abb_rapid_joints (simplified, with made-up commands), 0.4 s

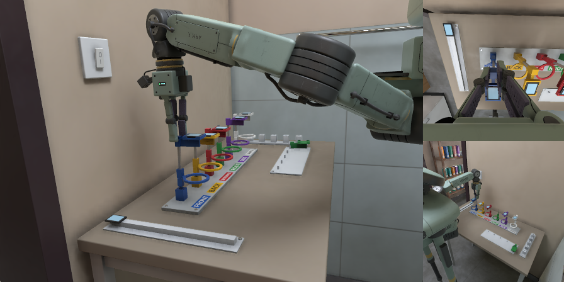R joints -69 109 75 85 72 106 -26, 711 207 177, -1 0 -100, 7 -100 0, 13. Torso joints 610. Base. Camera 313 834 324, 42 -88 -22, -90 -42 -5
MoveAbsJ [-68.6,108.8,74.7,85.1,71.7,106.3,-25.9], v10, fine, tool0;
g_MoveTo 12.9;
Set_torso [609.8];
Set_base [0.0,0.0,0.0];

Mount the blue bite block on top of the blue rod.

MoveAbsJ [-69.0,107.3,75.9,86.5,72.9,104.8,-26.1], v50, fine, tool0;
g_MoveTo 0.3;
Set_base [-0.1,-0.2,0.0];
